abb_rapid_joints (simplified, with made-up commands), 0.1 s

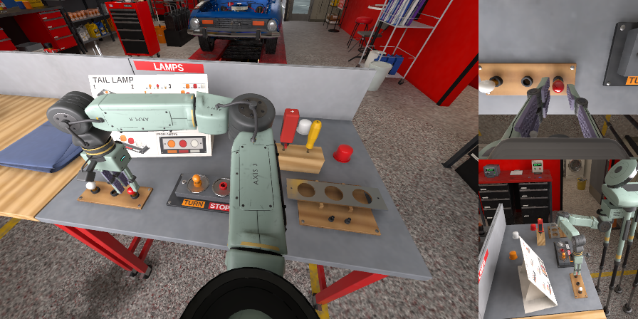R joints 1 104 -84 103 -75 93 -76, 525 389 66, 0 0 -100, -1 -100 0, 31. Torso joints 600. Base. Head 8 45. Camera 237 11 512, 70 9 -71, 13 -99 0
MoveAbsJ [0.5,103.7,-84.0,102.9,-75.4,92.8,-75.8], v10, fine, tool0;
g_MoveTo 30.7;
Set_torso [599.7];
Set_base [0.0,0.0,0.0];
Set_head [7.6,45.0];

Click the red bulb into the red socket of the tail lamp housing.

MoveAbsJ [0.6,102.6,-85.4,103.7,-76.7,91.5,-75.5], v150, fine, tool0;
g_MoveTo 30.8;
Set_base [-0.1,0.0,0.0];
